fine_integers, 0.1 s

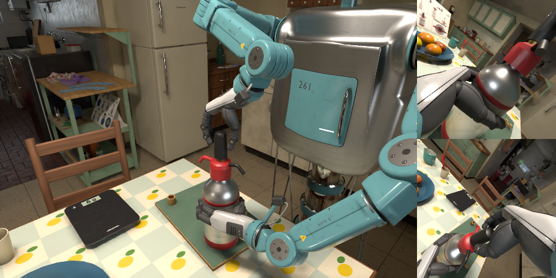R 448 -34 313, 0 0 -100, 20 -98 0, 41, tips 15 19 124, 24 75 125, 7 75 125. L 446 -40 133, -48 -86 -17, -87 49 0, 88, tips 15 6 124, 21 -98 125, 3 -96 127. Base. Camera 814 421 594, -53 -73 -42, -80 59 -2
44795,-3378,31346,31235,3188,-70,4098,1546,1861,12423,2384,7462,12520,655,7457,12534,44618,-3998,13286,9167,-15580,7715,8833,1527,616,12354,2100,-9795,12522,329,-9639,12685,0,0,0

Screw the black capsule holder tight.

45011,-3384,30946,29421,10899,74,4138,1557,1834,12424,2358,7522,12513,651,7445,12527,44660,-4021,13275,9195,-15595,7688,7348,1527,-2784,12455,2078,-7100,12715,290,-8153,12628,-21,5,-1
